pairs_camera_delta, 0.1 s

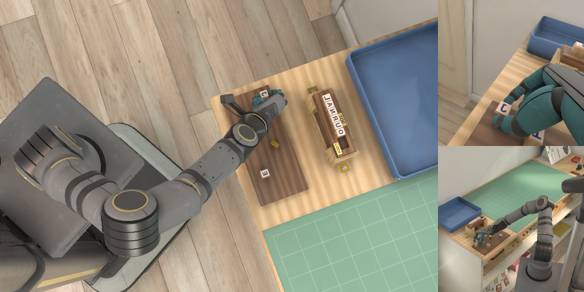R 104 -116 1322, -17 -35 92, 94 -33 5, 9, tips 13 24 104, 13 55 105, 5 36 62. Base. Camera 1319, -1 -16 -99

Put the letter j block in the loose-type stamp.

position x=+0 y=+0 z=+1 rotation rx=-0.1 ry=+0.1 rz=+0.0 grip=-5 thumb thumb_x=+0 thumb_y=+4 thumb_z=+0 index index_x=+0 index_y=-5 index_z=+0 middle middle_x=+0 middle_y=+1 middle_z=-1 | base forward=+0 left=+0 turn_left=+0.0
